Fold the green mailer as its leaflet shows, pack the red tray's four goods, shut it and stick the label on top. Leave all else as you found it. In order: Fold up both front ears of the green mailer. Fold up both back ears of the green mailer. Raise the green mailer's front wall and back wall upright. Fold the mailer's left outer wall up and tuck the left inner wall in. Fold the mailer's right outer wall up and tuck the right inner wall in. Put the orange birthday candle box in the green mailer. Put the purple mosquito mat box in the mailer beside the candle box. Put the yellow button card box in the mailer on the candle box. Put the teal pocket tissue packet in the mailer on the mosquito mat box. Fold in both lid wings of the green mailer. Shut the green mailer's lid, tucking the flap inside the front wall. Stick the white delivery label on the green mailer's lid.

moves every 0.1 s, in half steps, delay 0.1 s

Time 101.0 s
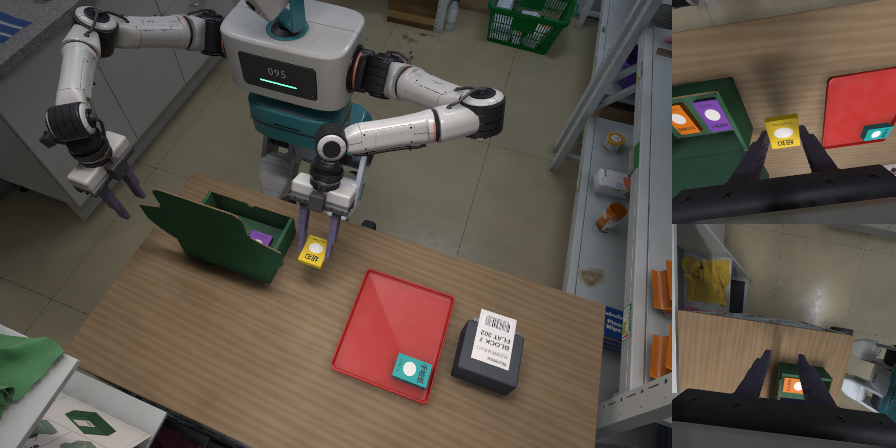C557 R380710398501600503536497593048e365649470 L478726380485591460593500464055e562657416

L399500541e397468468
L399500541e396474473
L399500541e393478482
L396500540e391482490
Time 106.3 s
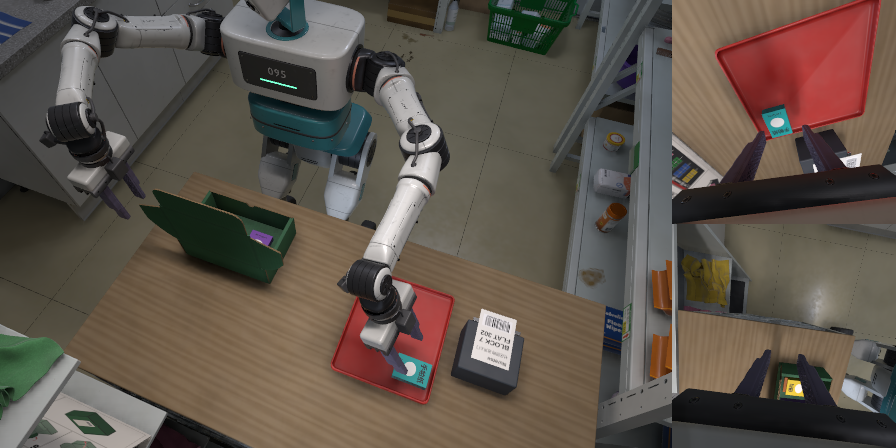C557 R380710399501600503536497593048e365649470 L535735321536592483545499589068e540669403

L512516477496484497500
L502520492
L503514496
L499506498499500498500
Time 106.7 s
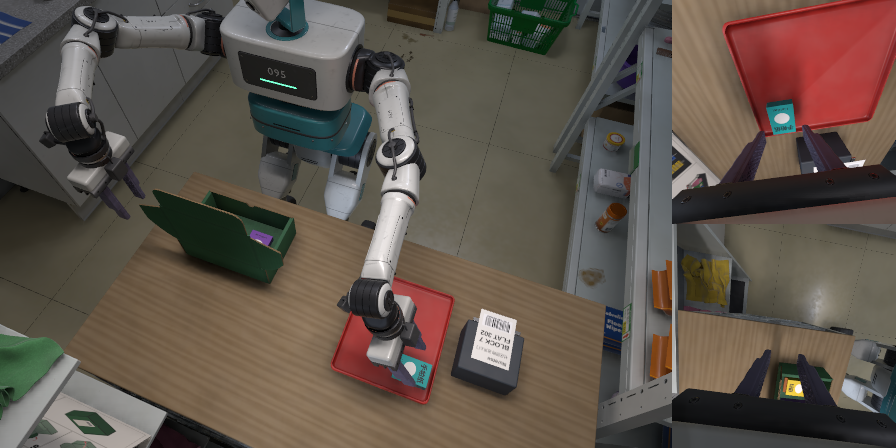C557 R380710399501600503536497593048e365649470 L538739318539591485536500593068e529675401

hold
hold
L502534499
L501564497
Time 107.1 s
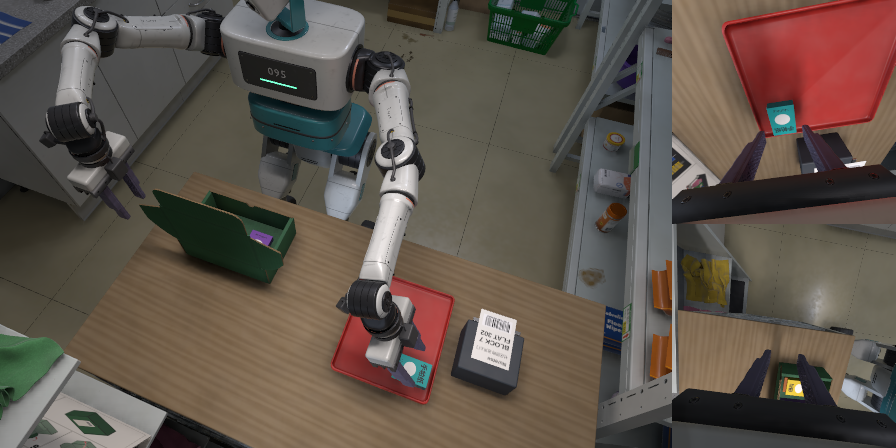C557 R380710399501600503536497593048e365649470 L537739317539591484536500593068e528676401

L499560498
L499532498
L500512500
hold
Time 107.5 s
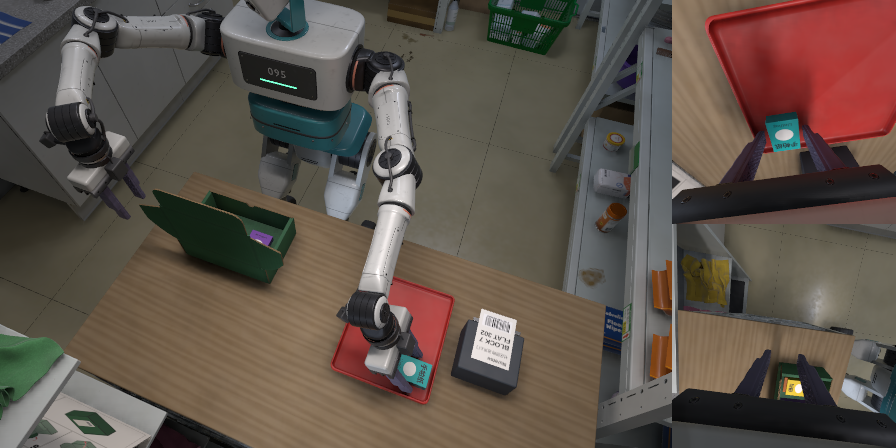C557 R380710399501600503536497593048e365649470 L537750317539591484536500593068e528682400

hold
L500500500500500500497
hold
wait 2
L500500500500500500497
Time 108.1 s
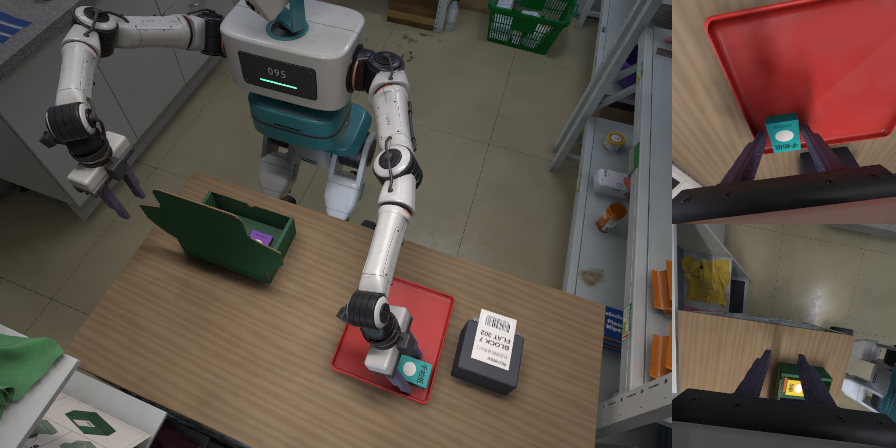C557 R380710399501600503536497593048e365649470 L537750317539591484536500593065e528682400

hold
L500500500500500500497
hold
L500500500500500500497
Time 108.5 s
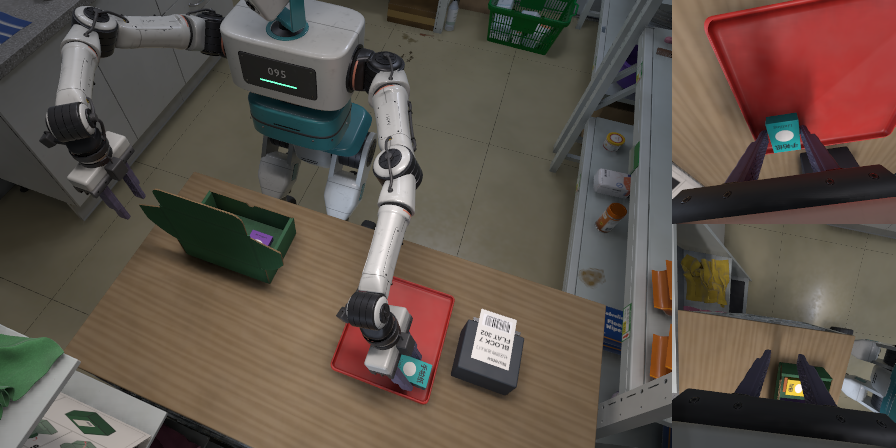C557 R380710399501600503536497593048e365649470 L537750317539591484536500593059e528682400

hold
L500500500500500500497
hold
L500500500500500500497
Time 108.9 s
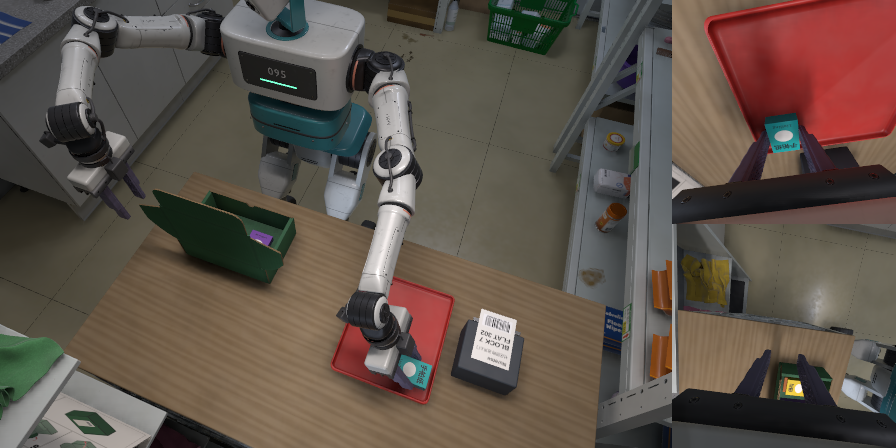C557 R380710399501600503536497593048e365649470 L537750317539591484536500593052e528682400

hold
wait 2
L500454500
L498410501500502500500
L492400511500510500500
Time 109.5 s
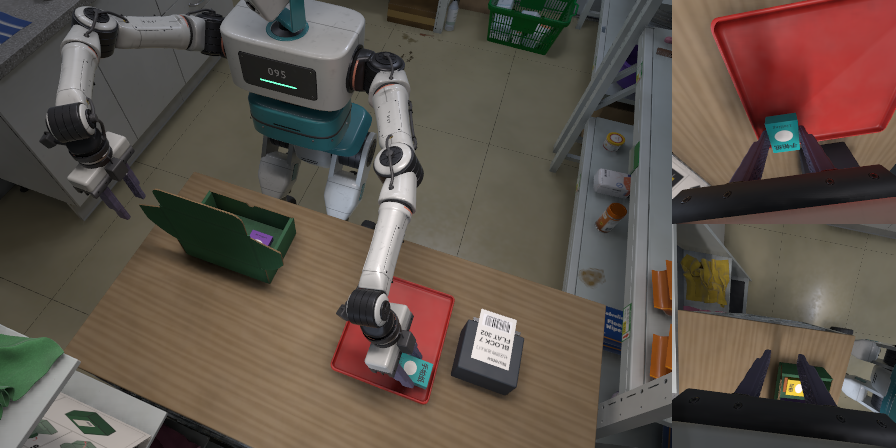C557 R380711398501600503536497593048e365649470 L537744317539591484537500593051e528680401

L486422524500518500500
L480450534500528500500e577436523
L472474543502536499500
L465488552503542501500
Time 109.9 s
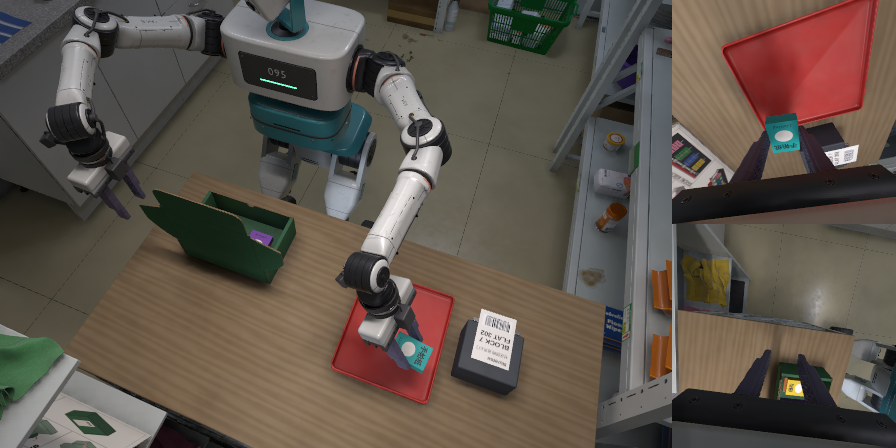C557 R380711399501600503536497593048e365649470 L534729323537590478552500586051e540666404

L455494562501552502500
L447498573501560502500
L443498578502564499500
L442498581502564499500
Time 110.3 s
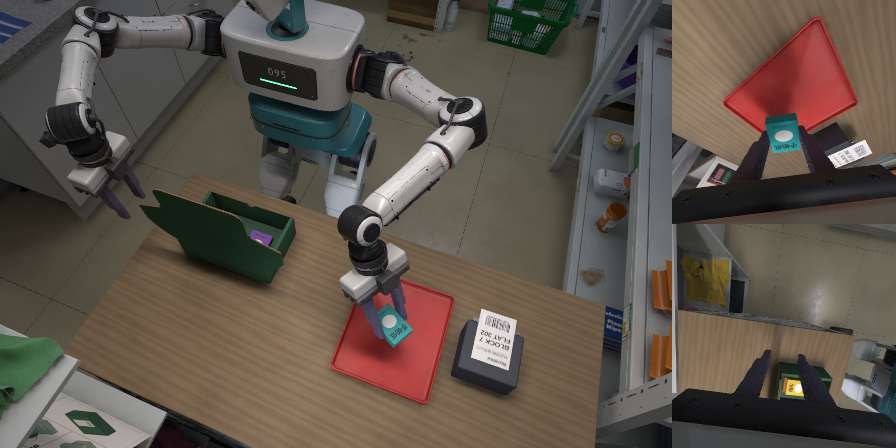C557 R380710399501600503536497593048e365649470 L522727339523590463585500553051e561660414

L440498582503566501500
L439498584503566501500e548504533
L439500584503566501500
L438500583503564501500
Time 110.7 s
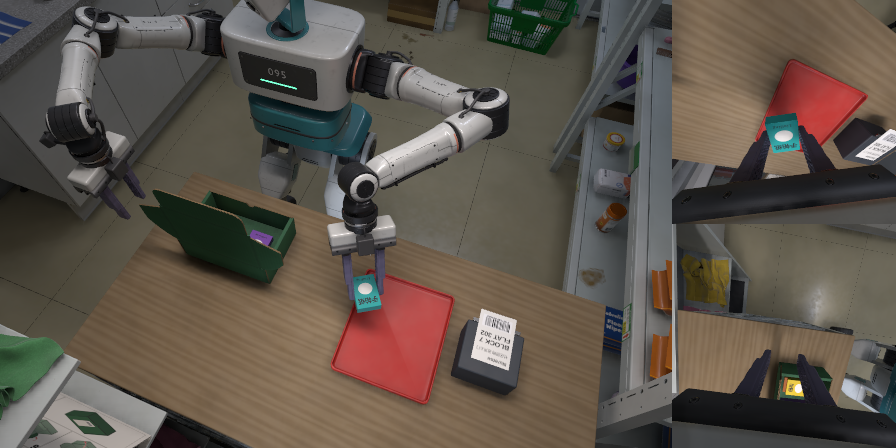C557 R380711399501600503536497593048e365649470 L510727355506590457599500513051e570661420

L437498579503560501500
L430498576503552501500
L421500567502538499500e480482488
L411500559502524499500e453468474
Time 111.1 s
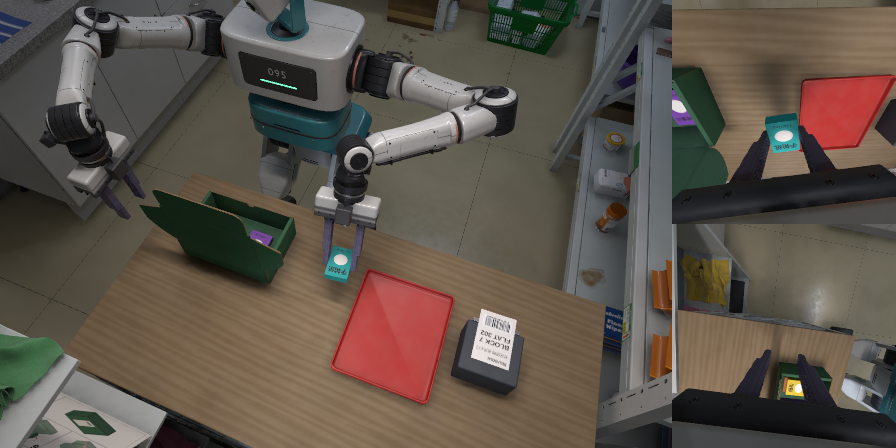C557 R380710399501600503536497593048e365649470 L496726371488590459596500471051e575663423

L406500548500512500500e432464465
L400500542501504502500e415462463
L397500541e403462465
L396500540e396468469
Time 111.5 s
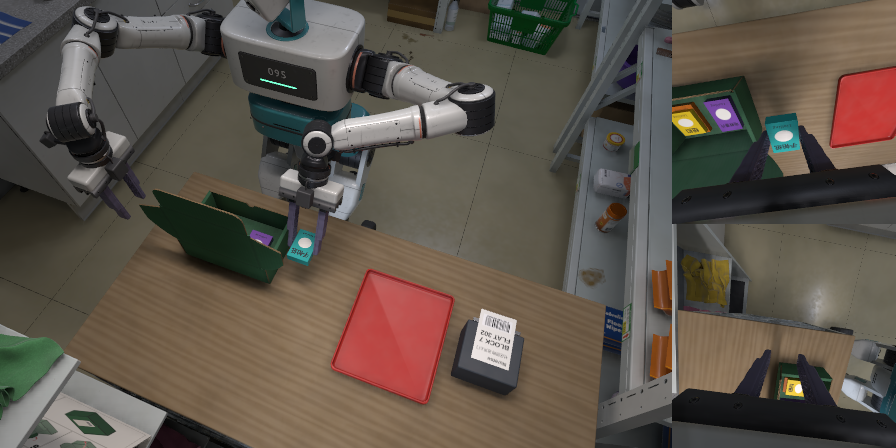C557 R380711399501600503536497593048e365649470 L472726383485591460593500464051e556653414

L398500539e395474476
L401502540e396482482
L409512537e402490488
L425530530
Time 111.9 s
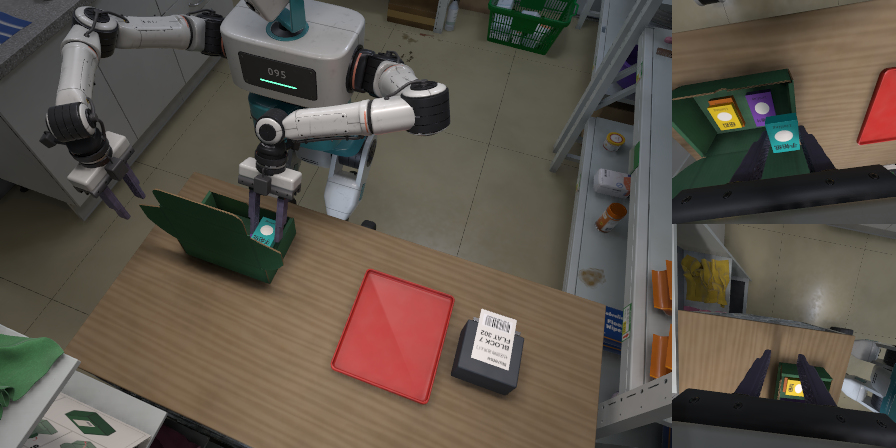C557 R380710399501600503536497593048e365649470 L450727391485591461593499464051e532648410

L456562515
L484586504
L500578500
L501552502
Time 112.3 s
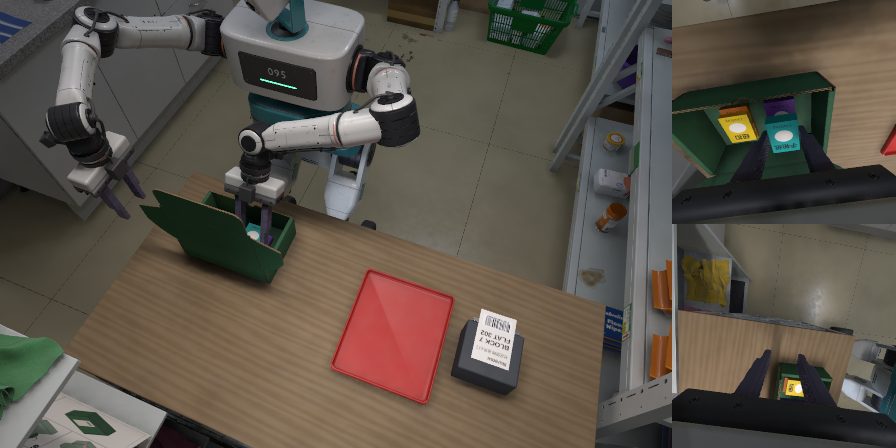C557 R380710398501600503536497593048e365649470 L444741393485591461593500464051e524653407

L501524502
L500508500
hold
hold
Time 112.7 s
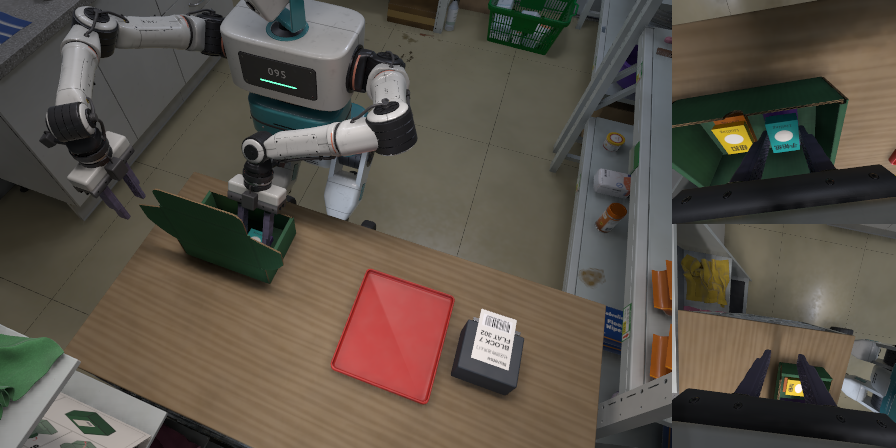C557 R380710399501600503536497593048e365649470 L444746393485591461593500464051e523657406

L500500500500500500510
hold
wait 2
L500488500e500488504
L502448499e510468513
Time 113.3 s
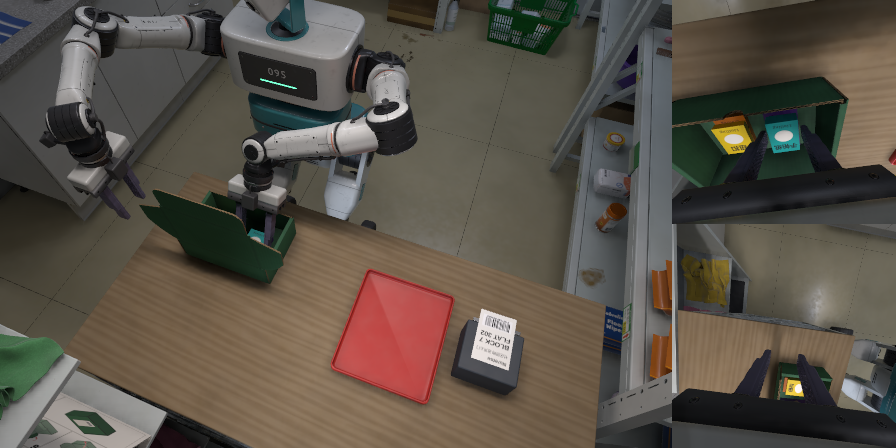C557 R380710399501600503536497593048e365649470 L444746393485591461593500464061e523657406

L505412497500500500473
L519408494503502498500
L540424485504504495500
L568448474508508493500
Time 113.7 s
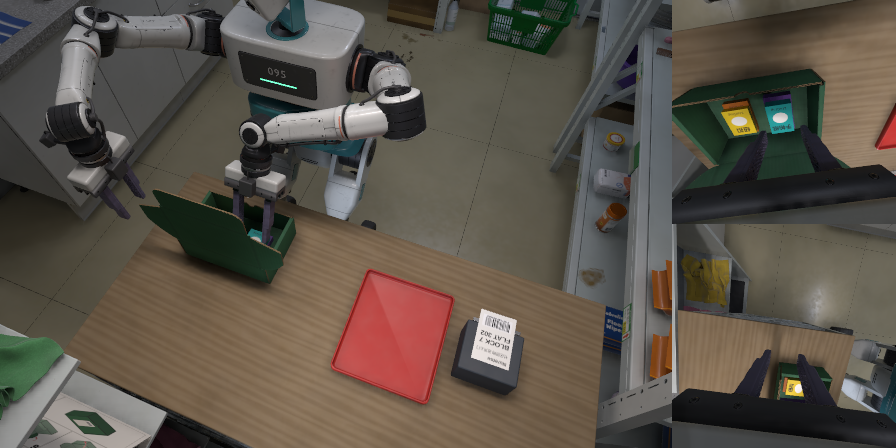C557 R380710399501600503536497593048e365649470 L446731392485591461593500463061e528650409

L590468468511512491500
L600476465513512490500
L599478463512514489500e582514520
L588476465509522488500
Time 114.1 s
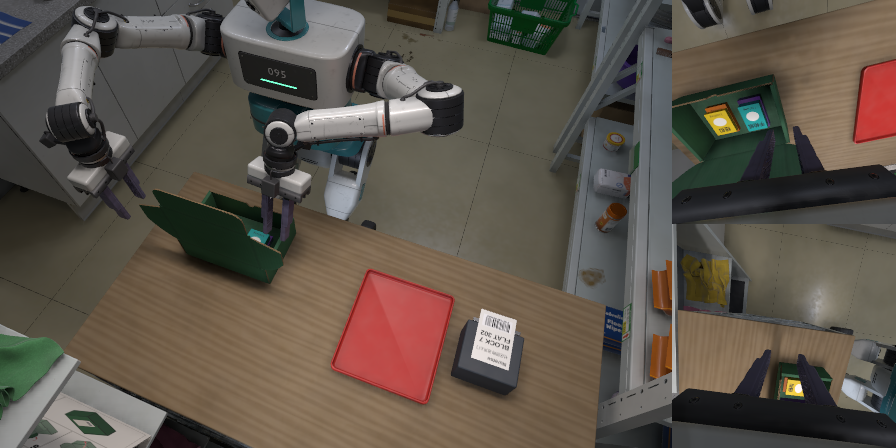C557 R380710398501600503536497593048e365649470 L467721385487595471589498455034e552652413

L572476464508534486500
L542478465508554482500
L516480463507574480500
L503480464507586480500
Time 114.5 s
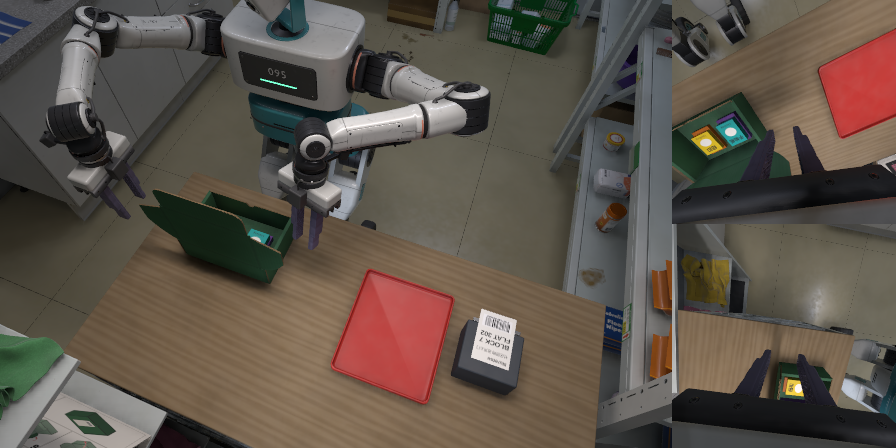C557 R381710399501600503536497593048e365649470 L479717379490597479575494434034e558654415

L501480465507588480514e462498485
L496482463508588482500e451498482
L487484461509588483500e437500478
L473488456513588486500e412504474
